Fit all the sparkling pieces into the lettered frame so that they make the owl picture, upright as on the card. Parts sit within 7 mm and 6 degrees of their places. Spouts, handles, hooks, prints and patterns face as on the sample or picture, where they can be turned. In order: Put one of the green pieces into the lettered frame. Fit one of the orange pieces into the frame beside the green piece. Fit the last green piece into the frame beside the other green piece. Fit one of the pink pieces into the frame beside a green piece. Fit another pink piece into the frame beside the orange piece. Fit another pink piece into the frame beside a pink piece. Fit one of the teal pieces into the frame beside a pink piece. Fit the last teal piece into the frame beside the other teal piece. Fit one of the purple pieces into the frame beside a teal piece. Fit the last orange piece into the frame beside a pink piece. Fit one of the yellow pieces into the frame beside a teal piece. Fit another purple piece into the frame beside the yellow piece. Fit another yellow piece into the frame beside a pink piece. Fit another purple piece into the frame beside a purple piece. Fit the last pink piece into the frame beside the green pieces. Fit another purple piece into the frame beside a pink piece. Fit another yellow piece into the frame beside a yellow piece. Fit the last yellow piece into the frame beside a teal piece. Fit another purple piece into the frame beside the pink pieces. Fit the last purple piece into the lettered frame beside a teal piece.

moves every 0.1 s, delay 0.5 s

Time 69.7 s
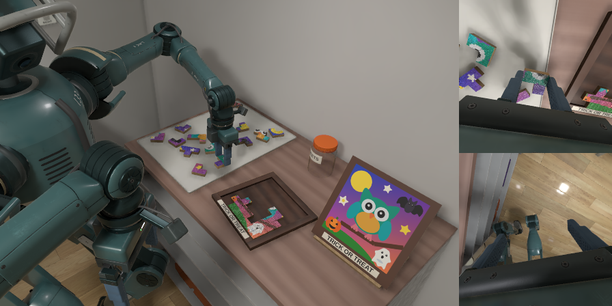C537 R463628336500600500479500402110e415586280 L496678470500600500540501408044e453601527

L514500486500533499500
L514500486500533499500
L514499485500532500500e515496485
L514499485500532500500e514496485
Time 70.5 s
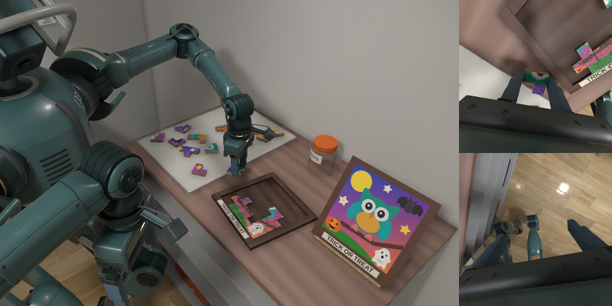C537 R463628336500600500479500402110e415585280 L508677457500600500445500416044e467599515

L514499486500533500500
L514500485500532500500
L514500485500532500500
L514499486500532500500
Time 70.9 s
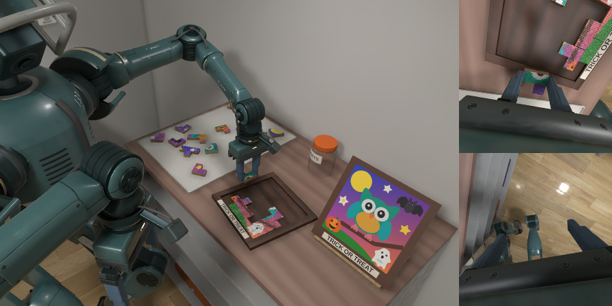C537 R463628336500600500479500402110e415586280 L514677450500600500412500452044e473598508

L513499486500532500500
L513499486500533499500
L514499485500533499500e510500480
L514500486501532500500
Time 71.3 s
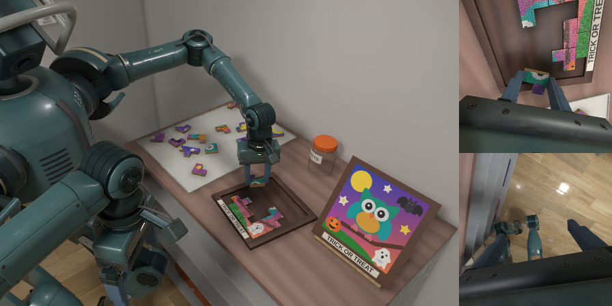C537 R463628336500600500479500402110e415586280 L521677444500600499400500500044e477600501

L513501487501530500500
L512502488500528500500
L510503489500524499500
L508504491500519499500
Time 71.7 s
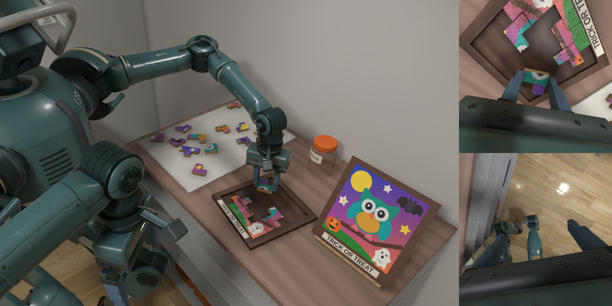C537 R463628336500600500479500402110e415585280 L527677437499600500412500548044e481601493

L506505494500513500500
L504506497500508500500
L502507499500504500500
L500508499
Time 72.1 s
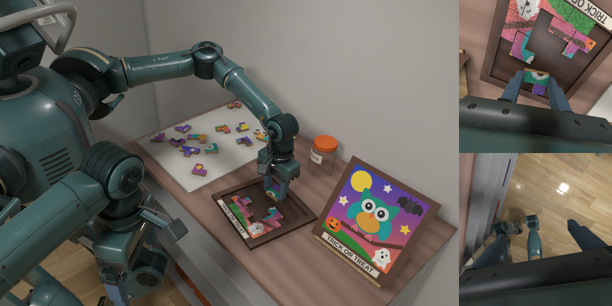C537 R463628336500600500479500402110e415585280 L532677432499600501439499580044e484602486

L500505500
hold
hold
L500500500
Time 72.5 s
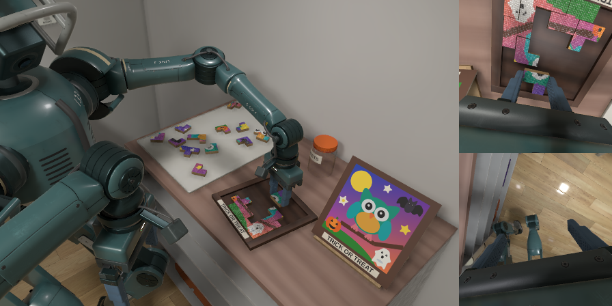C537 R463628336500600500479500402110e415585280 L534680430499600501451499587044e485604483

hold
L500502500
L500504499500501500500
L500505499
L500505500
L500506500
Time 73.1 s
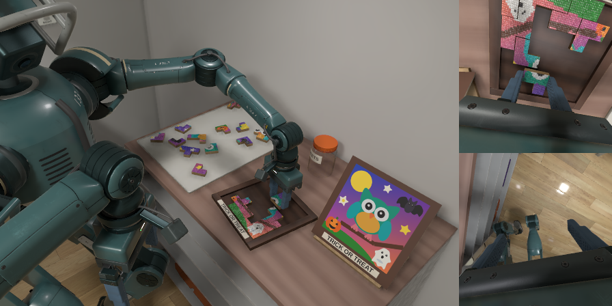C537 R463628336500600500479500402110e415585280 L534681430499600501451499587044e485605483

L499507499
L499505499
L500503500
hold
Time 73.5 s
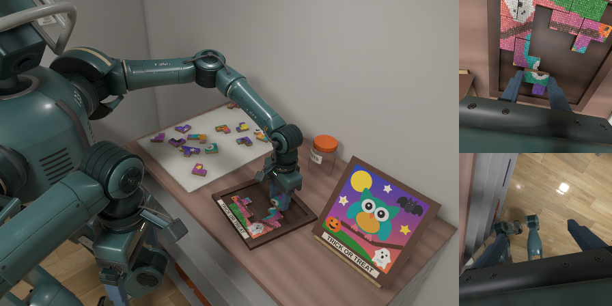C537 R463628336500600500479500402110e415585280 L534683430499600501452499588044e486606482

hold
L500500500500500500504
hold
hold
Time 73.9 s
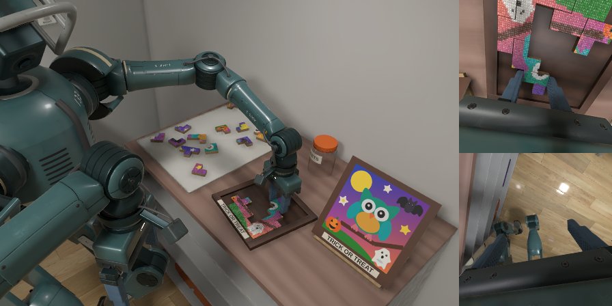C537 R463628336500600500479500402110e415585280 L534686430499600501452499588044e486607482

hold
hold
hold
L500492501
L499484502500500500507
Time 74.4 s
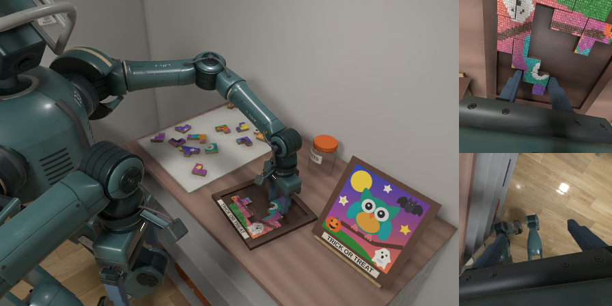C537 R463628336500600500479500402110e415585280 L534686430499600501452499588048e486607482

L496485506
L491490512500502500500
L485493521500503500500
L479494529500504500500
L474495536500505500500e480491541
L471496541500505500500e477492541
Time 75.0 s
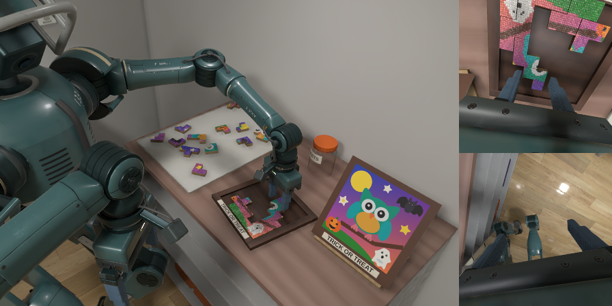C537 R463628336500600500479500402110e415585280 L533681431499600501452499588055e485605484

L469498544500505501500
L467498547500506501500
L467498548500507500500
L467498547500506500500
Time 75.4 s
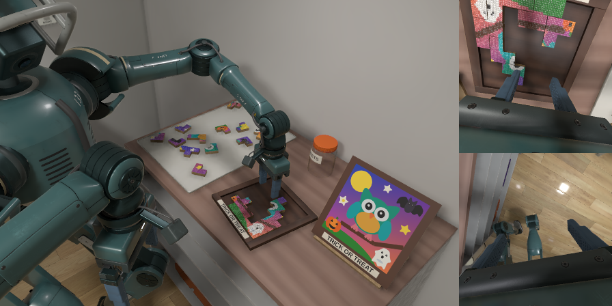C537 R463628336500600500479500402110e415585280 L524678443500600500458500591055e479601499

L466498547501506501500
L467499547501506501500
L469500545500506501500
L471501541500505501500
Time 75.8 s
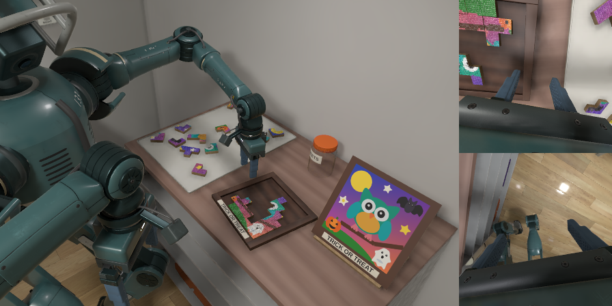C537 R463628336500600500479500402110e415586280 L510677463500600500466500594055e464601518

L475502534501504500500
L481503527501504500500
L487505520
L491506513500501501500
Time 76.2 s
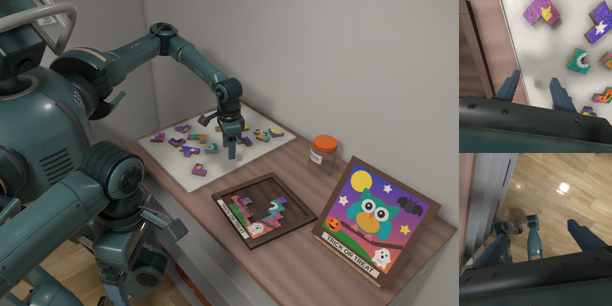C537 R463628336500600500479500402110e415586280 L495676484499600500475500597055e442604533

L496507506
L499508502
L500506500
hold
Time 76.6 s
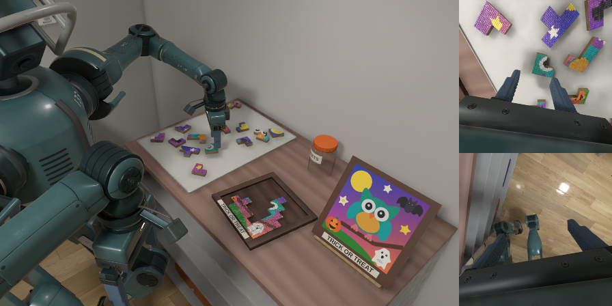C537 R463628336500600500479500402110e415586280 L486677496499600500480499598055e427607538

hold
hold
L500505500500501500500
L501510500
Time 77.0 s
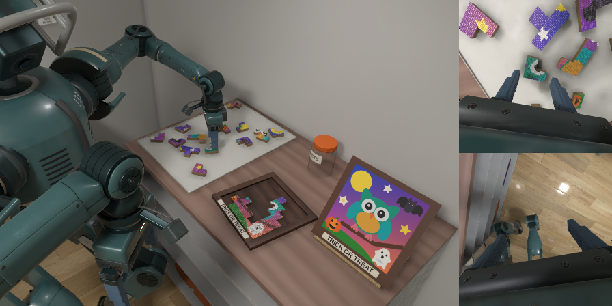C537 R463628336500600500479500402110e415586280 L485680498499600500481500598055e425607538

L501512500
L500510500501500499500
L500506500
L500502500500500500500
L500500500
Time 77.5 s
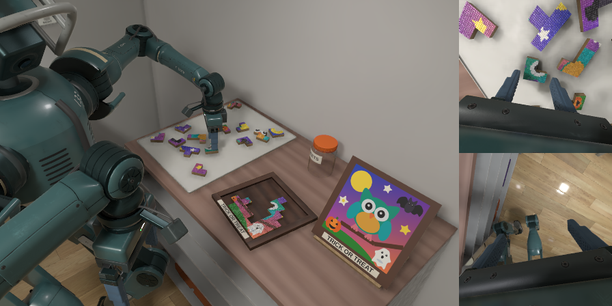C537 R463628336500600500479500402110e415586280 L485682498499600500482499598055e426607538

L500500500500500500487
hold
hold
hold
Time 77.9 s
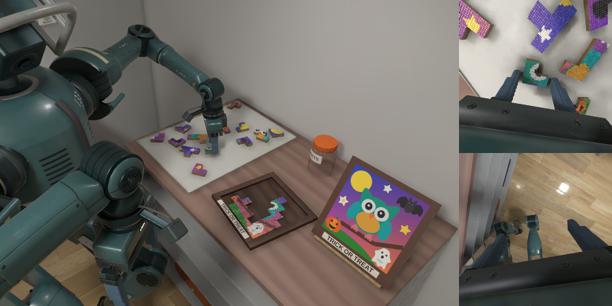C537 R463628336500600500479500402110e415586280 L485685498499600501482499598055e427607538

L500500500500500500497
L500500500500500500497
hold
hold
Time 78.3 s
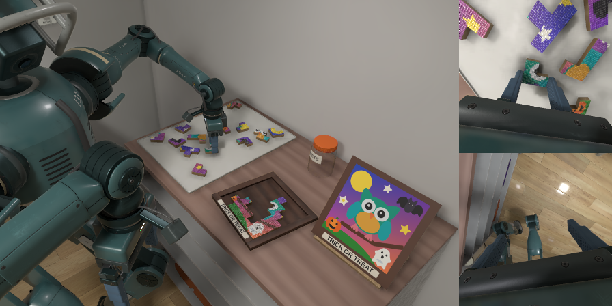C537 R463628336500600500479500402110e415586280 L486685498499600501482499598044e427607537

L500491500
L500483499
L503485495500496500500
L506491490500491500500
L511493484500485500500
L514494479499480500500
L517496474499476500500
Re500499500 L520498470500472500500e536490486
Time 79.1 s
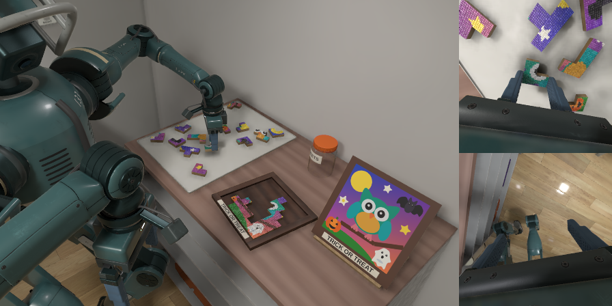C537 R463628336500600500479500402110e415586280 L486681497499600501481499598044e427607538

L523498467500469500500
L524498467500468500500
L523499466499467500500
L523499465499466500500
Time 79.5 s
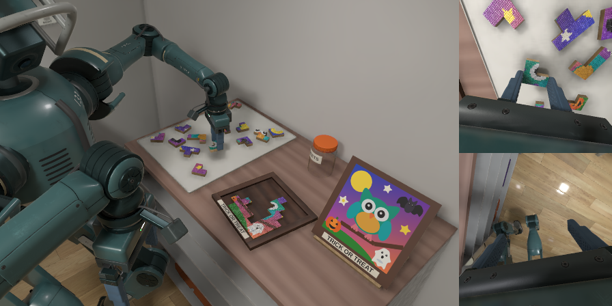C537 R463628336500600500479500402110e415586280 L491678489499600500457499590044e437606535

L523499465500467500500
L523499465500467500500e533494470
L523499466500467499500
L523499466500467499500
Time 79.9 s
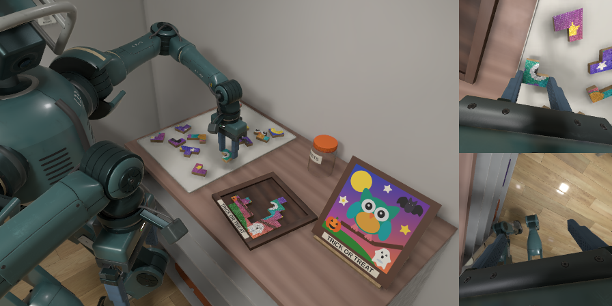C537 R463628336500600500479500402110e415585280 L501677475499600501421499561044e454602526

L522500467499469500500
L520501470500472500500
L517502475500476500500
L513504480500480500500
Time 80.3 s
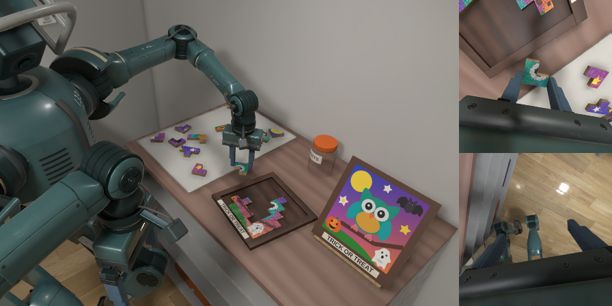C537 R463628336500600500479500402110e415586280 L511677460499600501401499514044e468600513

L510505487500486499500
L506506491500492499500
L503507496499496500500
L501508499
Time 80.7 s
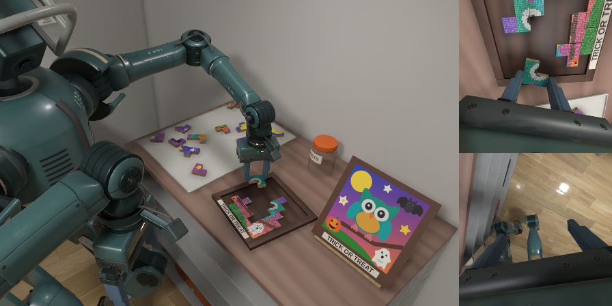C537 R463628336500600500479500402110e415586280 L521677446499600501405499470044e478601501

hold
L500501500
L500500500
hold
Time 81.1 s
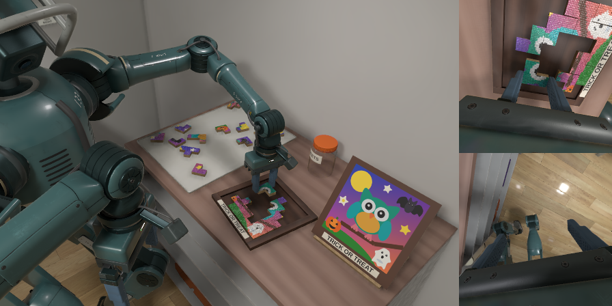C537 R463628336500600500479500402110e415586280 L524680440499600501412499452044e480602496

hold
L500502500501500499500
L500504500
L500505500
L500506500
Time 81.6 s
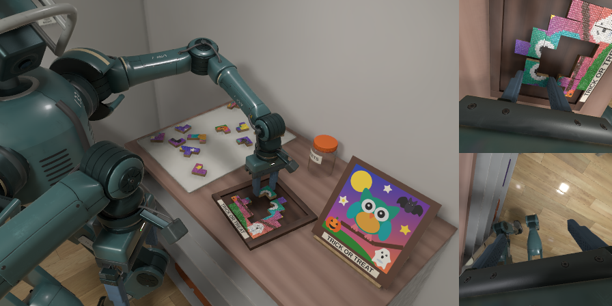C537 R463628336500600500479500402110e415586280 L524681440499600500412499452044e480603496

L500507500
L500506500
L500504500
L500503500
hold
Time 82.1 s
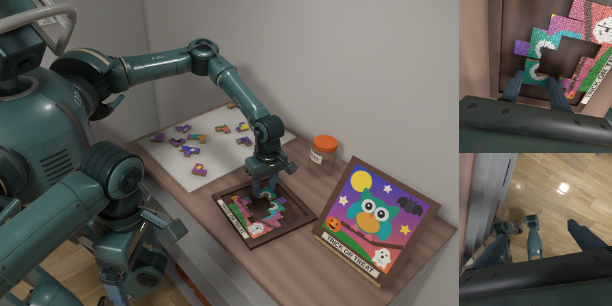C537 R463628336500600500479500402110e415586280 L524683440500600501412500452044e481604495

hold
L500501500500500500504
hold
hold
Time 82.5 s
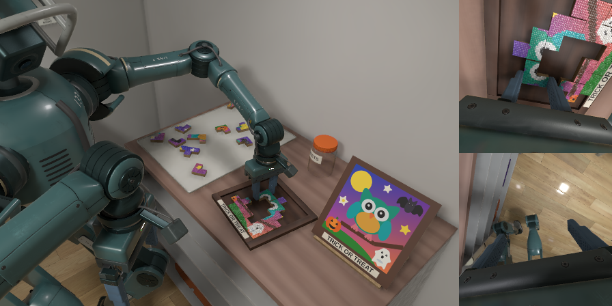C537 R463628336500600500479500402110e415586280 L524685440500600501412500452044e481605495

hold
hold
hold
L500492500
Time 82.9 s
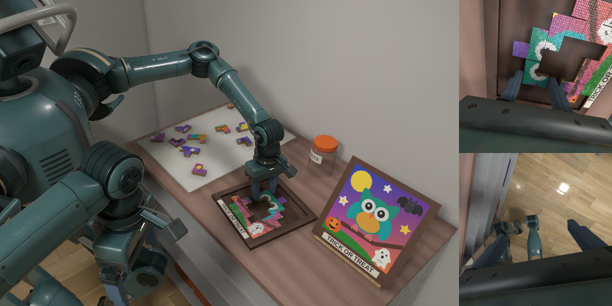C537 R463628336500600500479500402110e415586280 L524686440500600501412500452048e481605495

L500484502500500500507
L499484508
L497489515499501500500
L495493524499501499500e487492522
L494494534498501499500
L492495543497501499500
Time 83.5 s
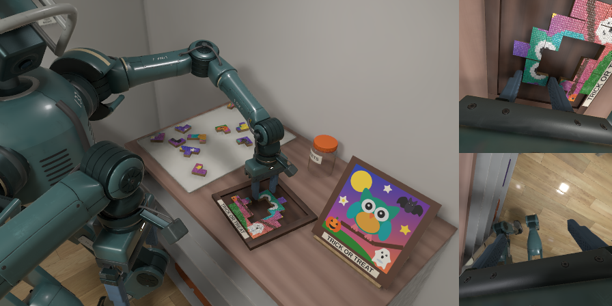C537 R463628336500600500479500402110e415586280 L524682441500600501412500452049e480603496

L491496549497501499500
L490497553497502499500
L490497555497502499500
L490497556497501498500
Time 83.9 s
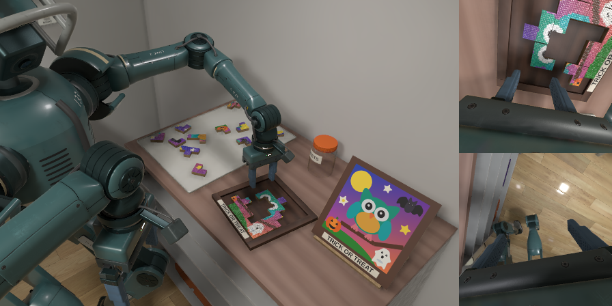C537 R463628336500600500479500402110e415585280 L522678451501600499412500453055e475601505

L490498555497501498500
L490499552497502499500
L491500548497502499500
L493502541498501499500
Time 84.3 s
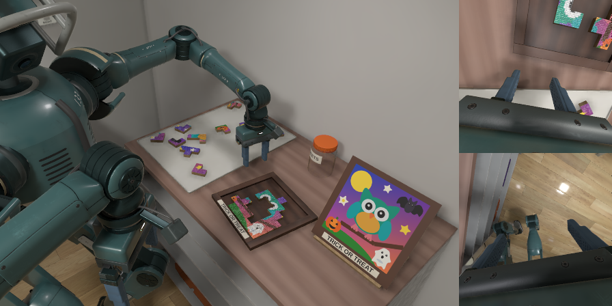C537 R463628336500600500479500402110e415586280 L518677474503600494411499455055e459602522

L494503532499501500500
L496505523499500500500
L497506515499500500500
L499507507
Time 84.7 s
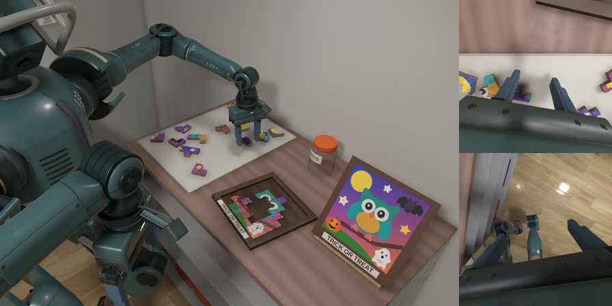C537 R463628336500600500479500402110e415585280 L514676497505599488410500457055e444605532

L500508502
hold
L500502500
hold
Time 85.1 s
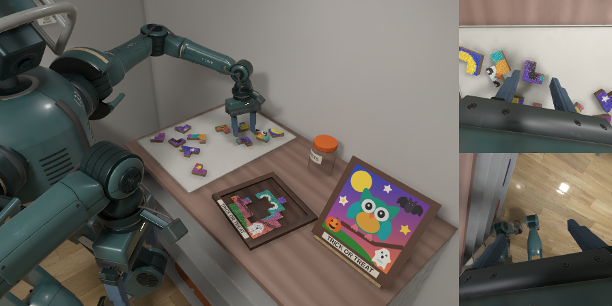C537 R463628336500600500479500402110e415585280 L511678508505599486409499458055e438606534

hold
L499505500500500499500
L499510499
L499512500
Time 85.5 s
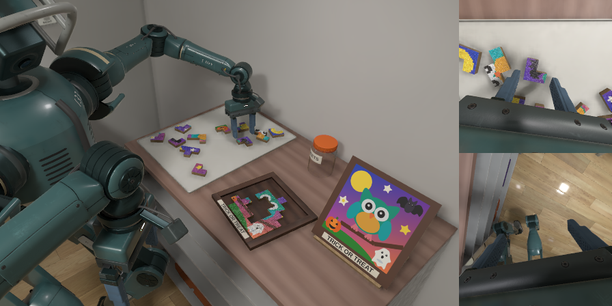C537 R463628336500600500479500402110e415585280 L511680509505599486409499458055e439606534

L500510500
L500506500
hold
hold
L500500500500500500487
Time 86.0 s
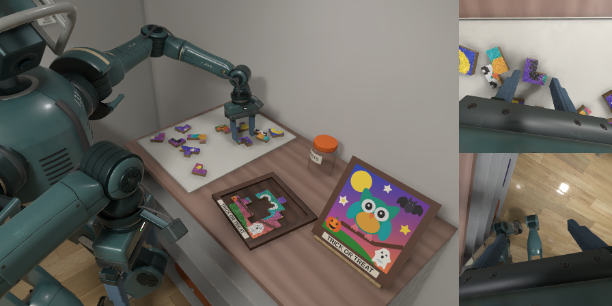C537 R463628336500600500479500402110e415585280 L511684508506599486409500458055e439606534

hold
hold
hold
L500500500500500500497
hold
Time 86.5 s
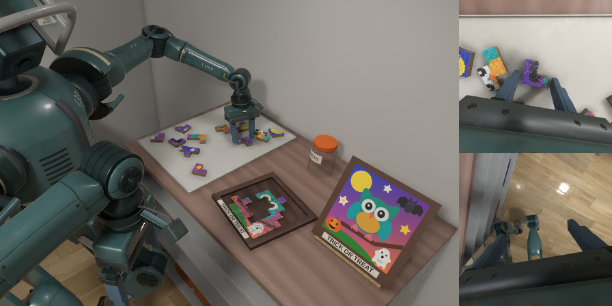C537 R463628336500600500479500402110e415585280 L511685508506599486409500458055e439606534

hold
L500491500
L501483499
L503485493
L506491485
L510494475e515495494
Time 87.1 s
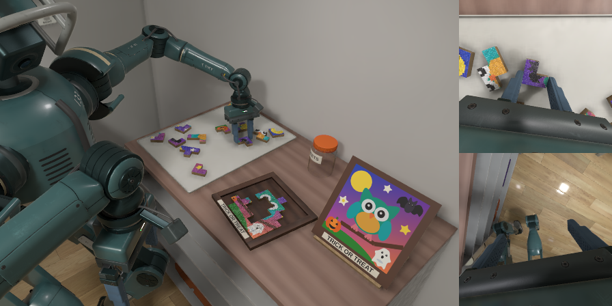C537 R463628336500600500479500402110e415585280 L511685508506599486409500458044e439606534

Re499498500 L513494467500499500500e522493490
L516496459
L519497454500499500500
L521498449500498500500
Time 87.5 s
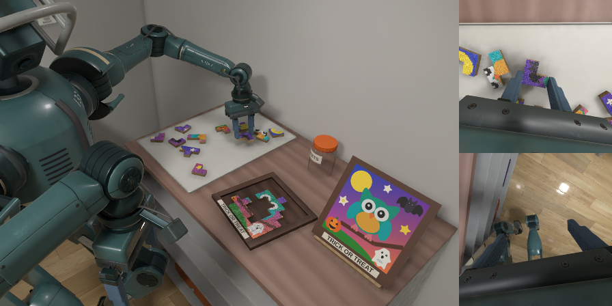C537 R463628336500600500479500402110e415585280 L513680505506599486409500458044e440606534

L522498447
L522498445500499500500
L521499446500498500500e535495466
L521499446
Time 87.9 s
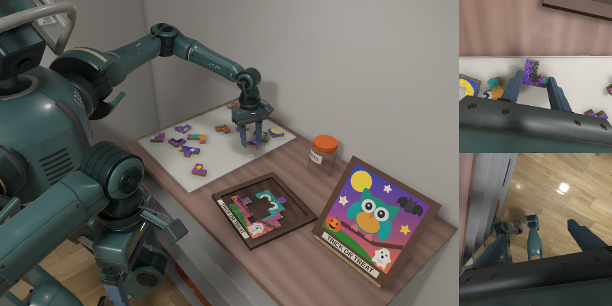C537 R463628336500600500479500402110e415585280 L520678488506599486410500457044e452603528

L522499446499499500500
L520500449499499500500
L518501453500499499500
L516502462500499499500
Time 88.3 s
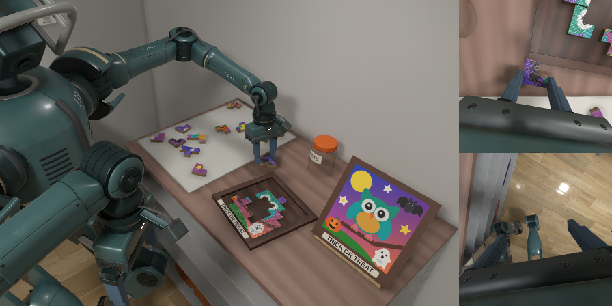C537 R463628336500600500479500402110e415585280 L529677464506599487411500454044e468602514

L513503469
L509505478500499500500
L506506486
L503507494
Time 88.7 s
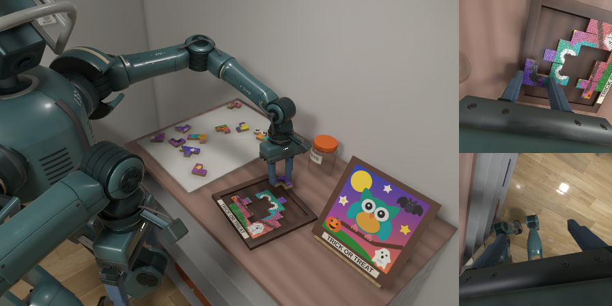C537 R463628336500600500479500402110e415585280 L538677442506599487412499453044e480603496

L501508498
hold
L500502500
hold
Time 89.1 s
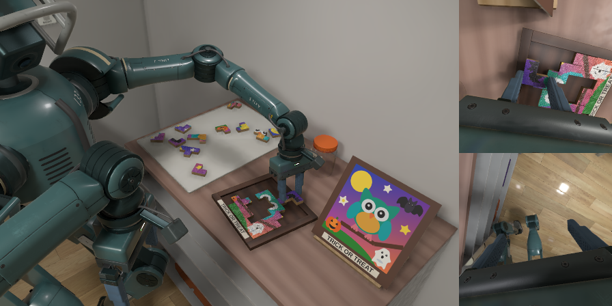C537 R463628336500600500479500402110e415585280 L543679431506599487412499452044e485605486

hold
L499502500
L499504500
L500504500
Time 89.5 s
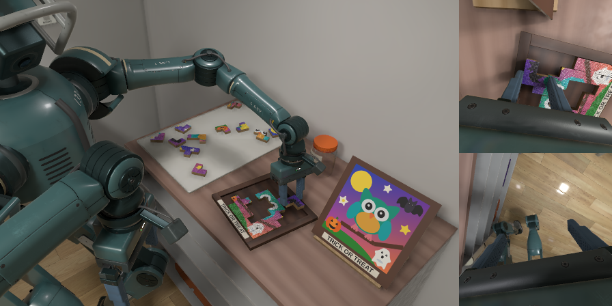C537 R463628336500600500479500402110e415585280 L543682431507599487412500452044e485606485

L500503500
L499502500
L499502501
L499502501
L499503500
L500502500
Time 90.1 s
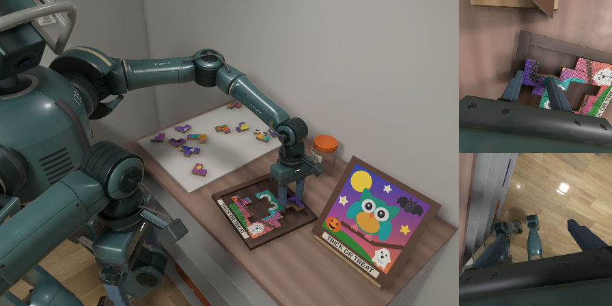C537 R463628336500600500479500402110e415585280 L543683431507599487412499452044e485607485

L501501500
hold
hold
L500500500500500499504
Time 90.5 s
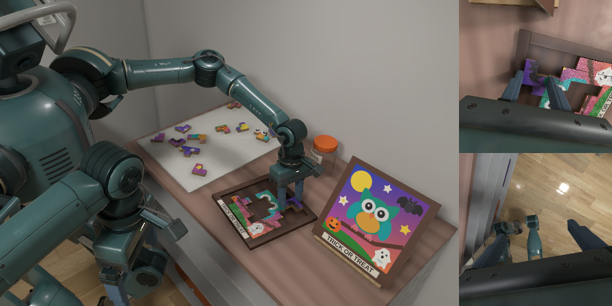C537 R463628336500600500479500402110e415585280 L542684431507599487412500452044e485607485

hold
hold
hold
hold
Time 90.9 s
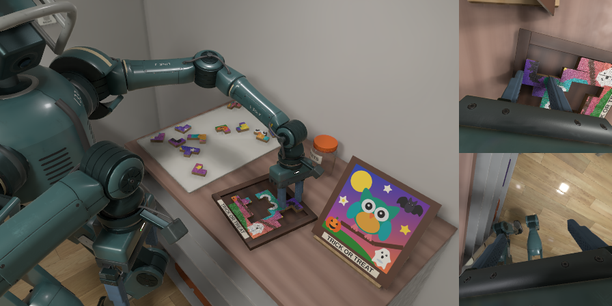C537 R463628336500600500479500402110e415585280 L542685431507599487412499452044e485607485

hold
L500492500
L499484501500500500507
L496484507500503500500
